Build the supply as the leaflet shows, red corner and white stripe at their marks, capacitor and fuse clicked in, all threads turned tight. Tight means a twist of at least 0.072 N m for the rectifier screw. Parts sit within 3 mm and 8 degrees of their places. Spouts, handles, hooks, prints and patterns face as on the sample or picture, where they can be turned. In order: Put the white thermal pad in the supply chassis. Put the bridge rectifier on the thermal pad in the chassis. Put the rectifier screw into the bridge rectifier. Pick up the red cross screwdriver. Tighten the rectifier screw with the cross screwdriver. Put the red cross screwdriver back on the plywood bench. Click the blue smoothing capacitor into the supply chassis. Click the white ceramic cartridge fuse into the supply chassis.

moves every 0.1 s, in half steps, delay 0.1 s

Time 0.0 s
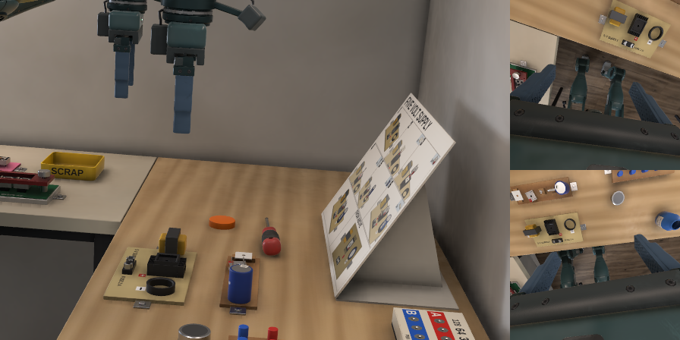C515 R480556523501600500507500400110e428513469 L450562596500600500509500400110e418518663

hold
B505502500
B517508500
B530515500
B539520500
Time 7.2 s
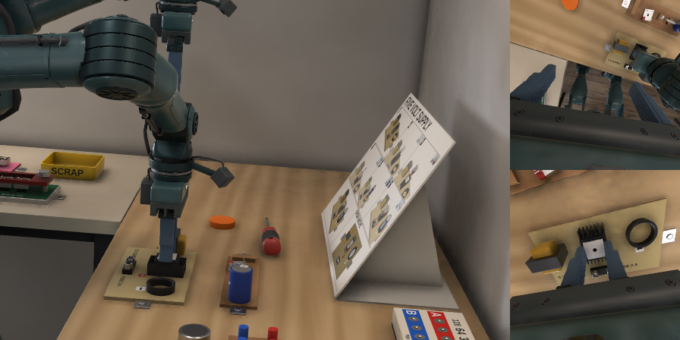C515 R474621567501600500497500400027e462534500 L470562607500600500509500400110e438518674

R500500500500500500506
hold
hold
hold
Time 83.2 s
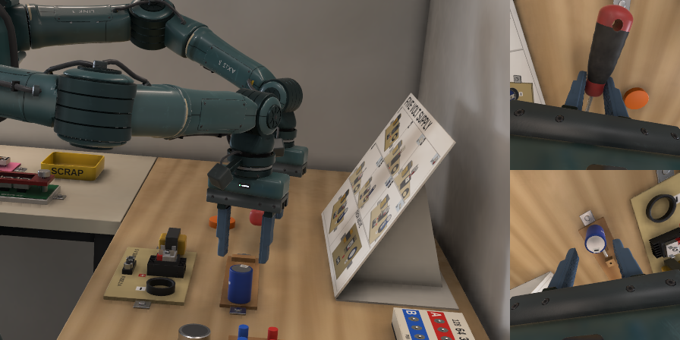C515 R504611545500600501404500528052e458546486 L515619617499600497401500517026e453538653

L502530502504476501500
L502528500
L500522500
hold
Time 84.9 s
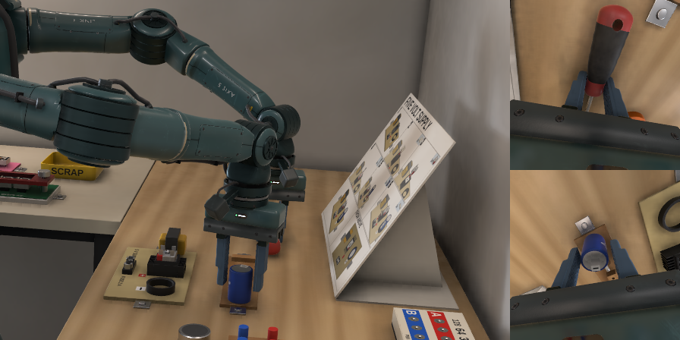C515 R503622545500600500404500528045e458552487 L515630618501600500400501495026e454544649

R500500500500500500460
R502500500500500500460
R500498500500500500466
hold
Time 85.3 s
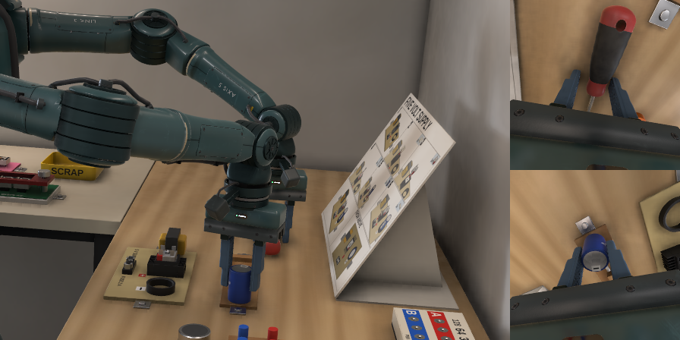C515 R504622545500600500404500528034e458552487 L516630618501600500400501494043e454544649

hold
hold
R500486500 L496490499
R498474500500498500500 L496474499
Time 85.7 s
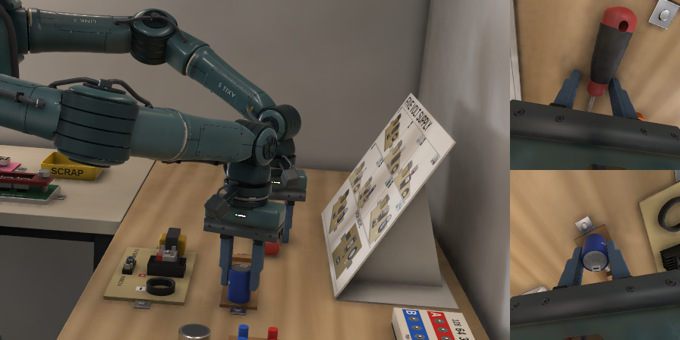C515 R503622545500600500404500528034e458552487 L515630618501600501400501494044e454544649

R488472502500484500500 L500450500
R475478503500468500500 L500436500
R469484504500448500500 L500426500
R465488503500430500500 L500428500
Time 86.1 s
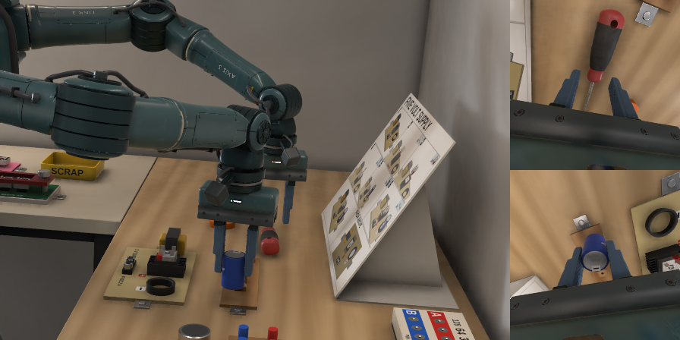C515 R500616545500600500401501511034e458549485 L515618618501600500400501494044e453538651

R463492505500422500500 L500446500
R463496505500422500500 L500466500
R463500505500422500500 L500484500500502502500
R463500503500422500500
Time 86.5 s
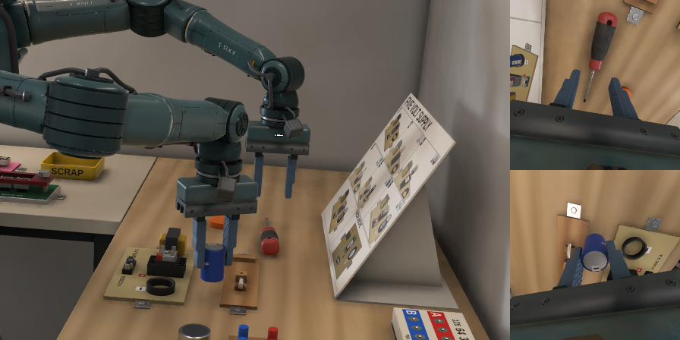C515 R492615546501600500411501454034e456548482 L515608618500600500400500494044e452532653

R461500503500422502500 L500500500500500500500
R461500505500422502500
R463500505500422500500 L502500500
R463500505500422500500
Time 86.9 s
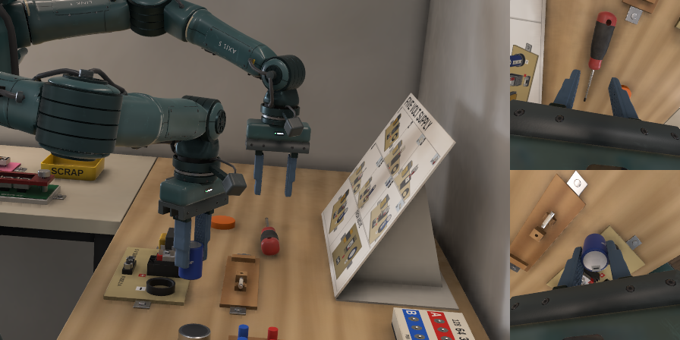C515 R484615547501600500452500412034e455548479 L515608618500600500400500495044e452532653

R463502505500428500500
R463504505500436500500e498494498
R469508504500456502500
R480508501500478502500
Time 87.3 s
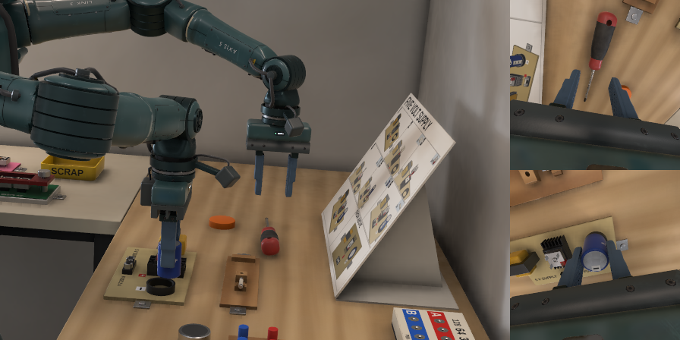C515 R476616548501600500501500400034e454548478 L515607618500600500400500495044e452532652

R490508501
hold
R500500500500500500500
hold
R500500500
R500506500
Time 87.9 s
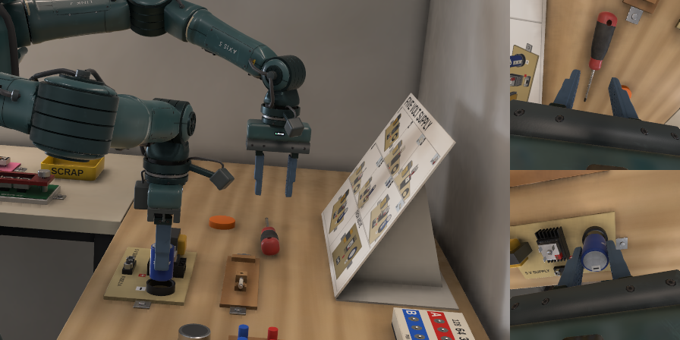C515 R474617549500600500507500400034e454548478 L515608618500600500400500495044e452532652

R500512500
R500516500500498500500
R500516500
R502514500
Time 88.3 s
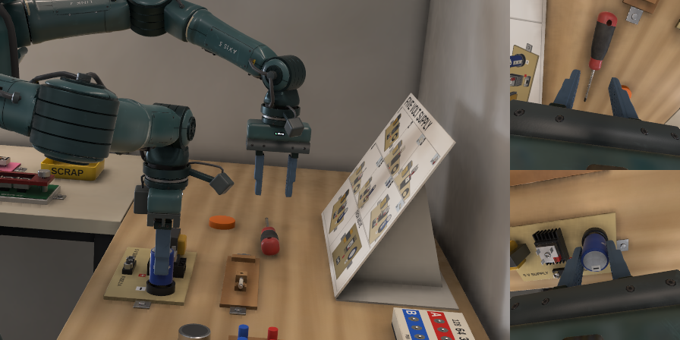C515 R474619549500600500507500400034e454549478 L515608618500600500400500495044e452532652

R500512500
R500512502
R500510500
R500514500
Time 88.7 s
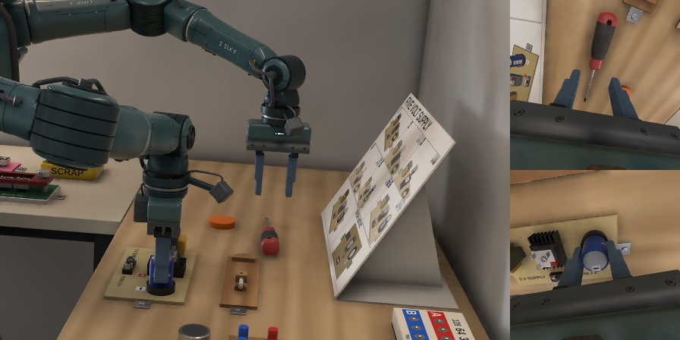C515 R474622549500600500508500400034e454550478 L515608618500600500400500495044e452532652

R500518500502500500500
R500524500
R500528500
R500530500
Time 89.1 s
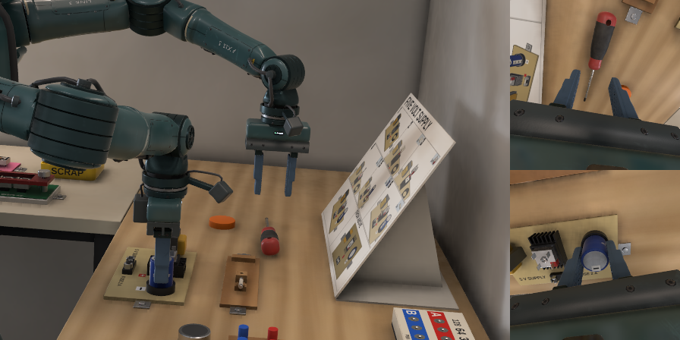C515 R474622549501600500508500400034e454551478 L515607618500600500400500495044e452532652

hold
hold
R500520500
R500510500
R500504500
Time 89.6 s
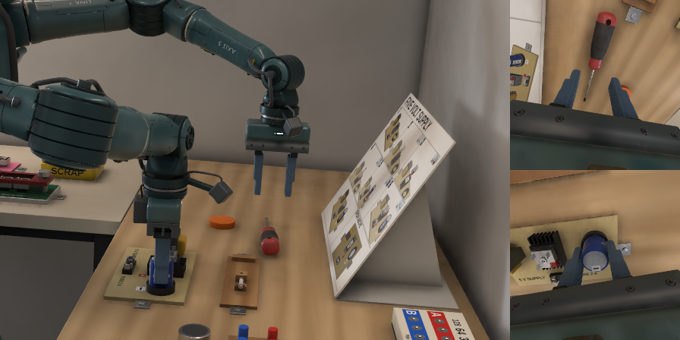C515 R474622549501600500508500400034e454551478 L515608618500600500400500495044e452532652

R500500500
R500498500
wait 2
R500498500500500500510
hold
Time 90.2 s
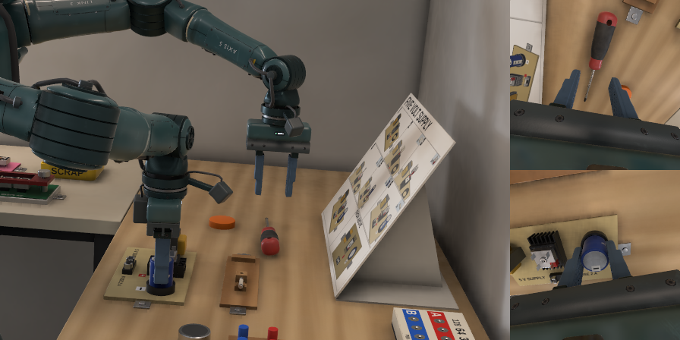C515 R474622549501600500508500400034e454551478 L515608618500600500400500495044e452532652

R500498500
hold
R500492500
R500478500
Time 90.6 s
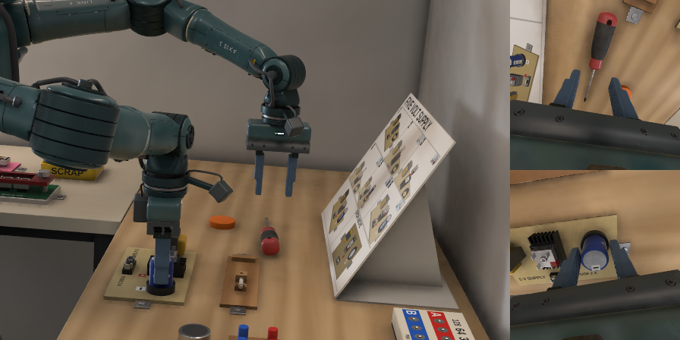C515 R474622549501600500508500400044e454551478 L515608618500600500400500495044e452532652

R502464500500502500500
R504454501
R514456502500516500495
R527466506500536500500
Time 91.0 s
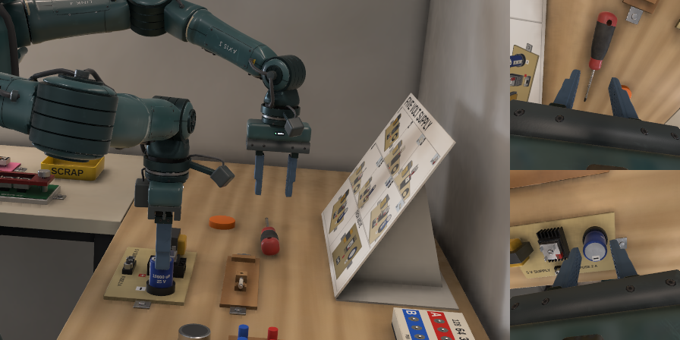C515 R474616549501600500507500400044e454547477 L515608618500600500400500495044e452532652

R541478510500556502494
R547488511500570502500e513492522
R549494511500576500496e513490526
R551496511500578498500
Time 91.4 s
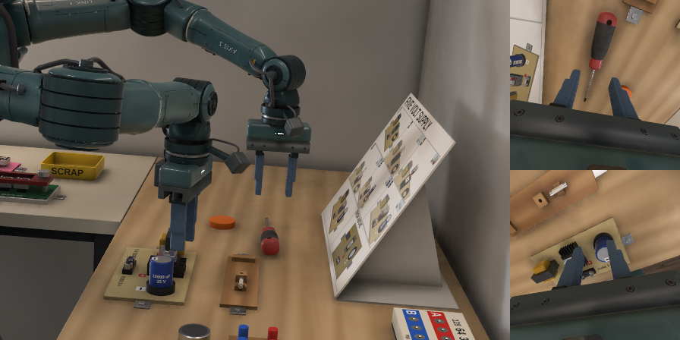C515 R482609550500600500469500405035e456545481 L515608618500600500400500495044e452532652

R551500511500580500496
R551502511500580500500
R549508511500580500496
R547514511500578500500
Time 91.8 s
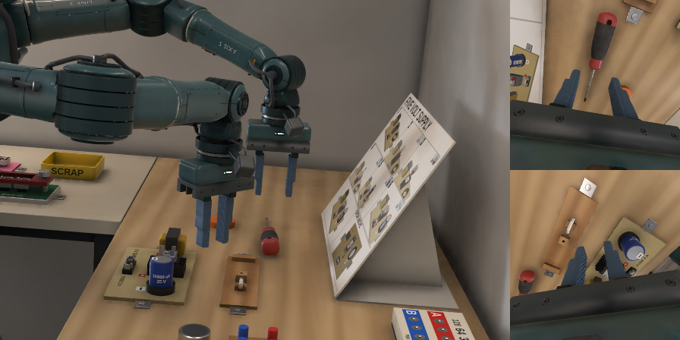C515 R493609553500600500420500440027e459545487 L515608618500600500400500495044e452532652

R543524510500574500500
R535534507500564498500
R523538505500548498500
R510536503500526500500
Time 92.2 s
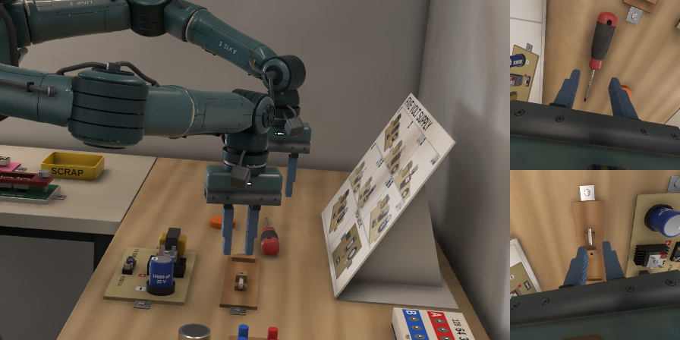C515 R503614555500600500400500490023e461548493 L515608618500600500400500495044e452532652

R504526501
hold
R500502500
R500500500
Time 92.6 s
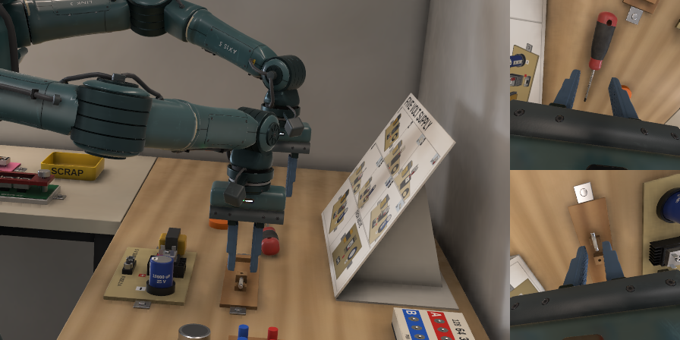C515 R504619555500600500400500502023e461551495 L515608618500600500400500495044e452532652

hold
R500506500500500500491
R498516498
R498522498500500498489
R500522498
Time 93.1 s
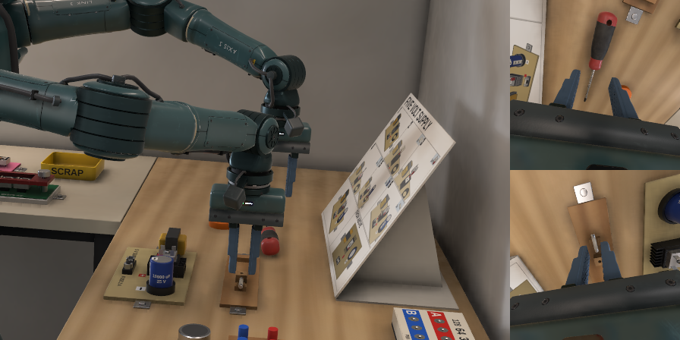C515 R504621555500600500400500502014e461552495 L515608618500600500400500495044e452532652

R500518500
R500512500
R500506500
hold
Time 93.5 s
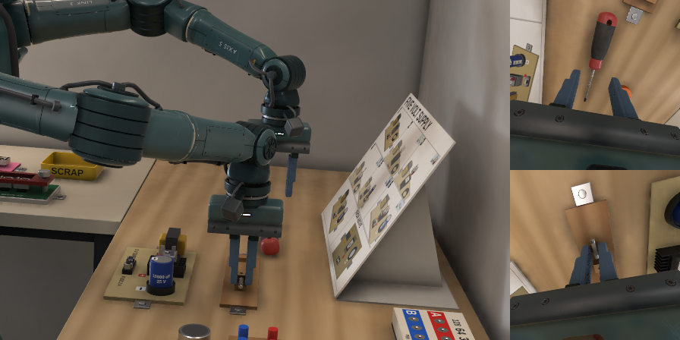C515 R504624555501600500400501502012e461554495 L515608618500600500400500495044e452532652

hold
R500500500500500500488
hold
hold
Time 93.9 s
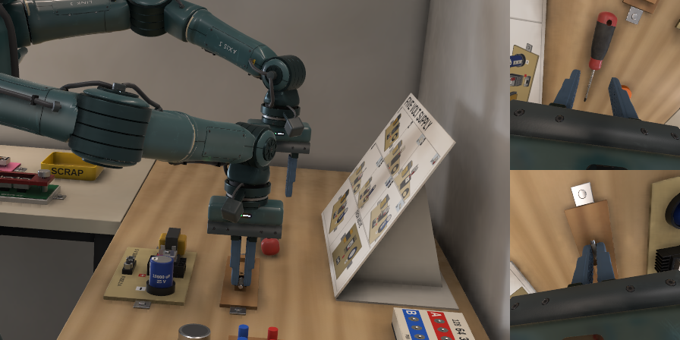C515 R504625555501600500400501502006e461554495 L515608618500600500400500495044e452532652

hold
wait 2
R500484500
R496466499
R483452504
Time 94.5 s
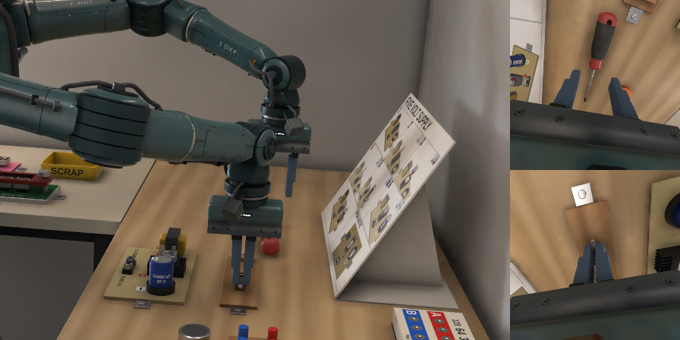C515 R504625554501600500400501502005e461553494 L515608618500600500400500495044e452532652

R464450511
R439460516
R416476521e496480485
R404488525
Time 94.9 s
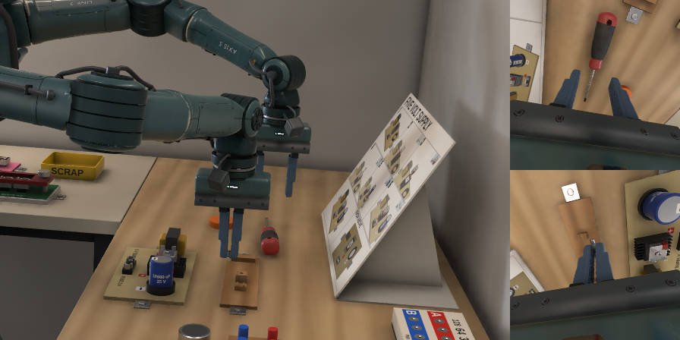C515 R499615556501600500400501502005e460548491 L515608618500600500400500495044e452532652

R401498527500502502500
R401502527
R401506527
R410518524
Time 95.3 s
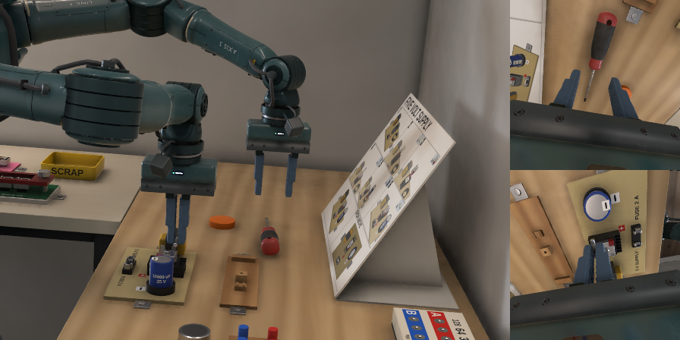C515 R478613562501600500400501503005e460547490 L515608618500600500400500495044e452532652

R429530518
R456536512
R481534505
R494520501
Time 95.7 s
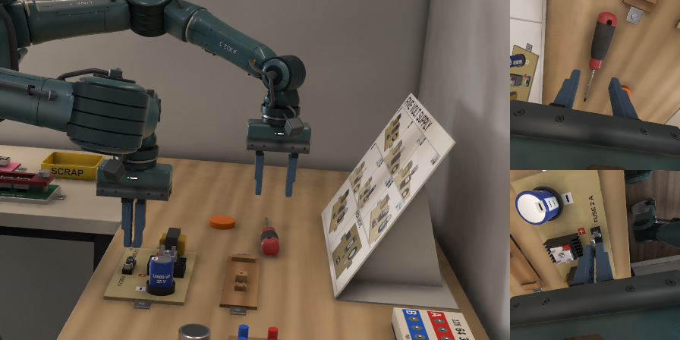C515 R460618567501600500400501503005e461550493 L515608618500600500400500495044e452532652

hold
R502500500
R502500500
hold
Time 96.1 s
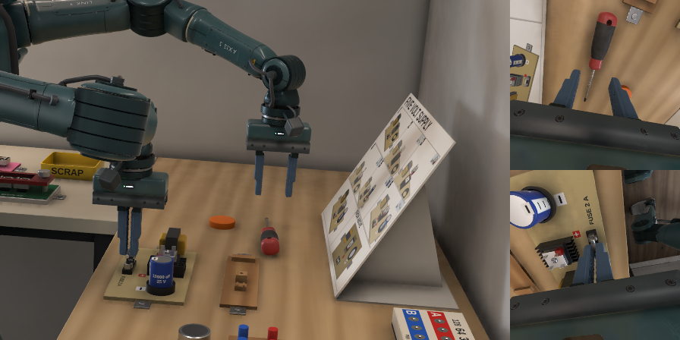C515 R459621567501600500400501503005e461552493 L515608618500600500400500495044e452532652

R502504500
R502508502
R502510502
R502508500
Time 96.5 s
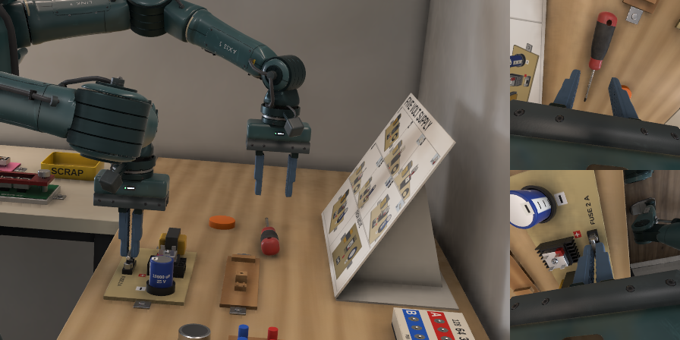C515 R459622567501600500400501503005e461552493 L515608618500600500400500495044e452532652

R500506500
R500506500
R502504500500500500500
R502504500500500500510
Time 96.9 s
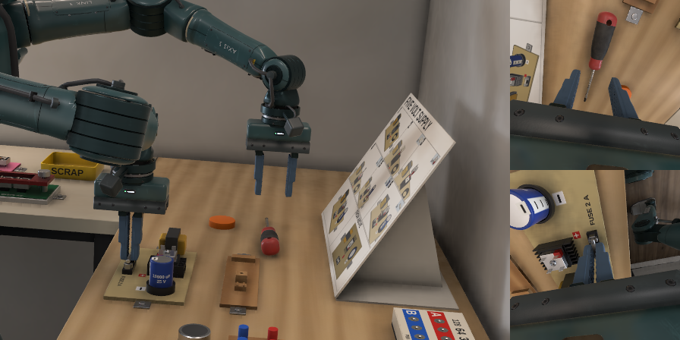C515 R459623567501600500400501503005e461553494 L515608618500600500400500495044e452532652

R502504500500500500505
hold
hold
hold
